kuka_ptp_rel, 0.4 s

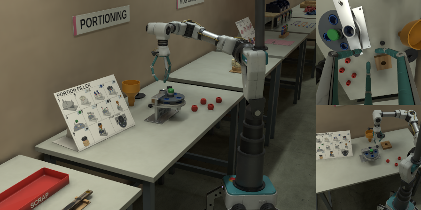R joints 112 40 -94 94 -76 97 -52, 524 -125 192, 0 0 -100, 29 -96 0, 49, tips 0 -31 199, 27 15 199, -27 15 200. Torso joints 297. Base. Camera 655 2280 900, -4 -94 -34, -100 4 0

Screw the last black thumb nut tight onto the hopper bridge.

PTP_REL {A1 -5.93, A2 1.13, A3 -1.06, A4 -4.77, A5 -4.61, A6 -3.74, A7 -22.13}
GRIP(49.2)
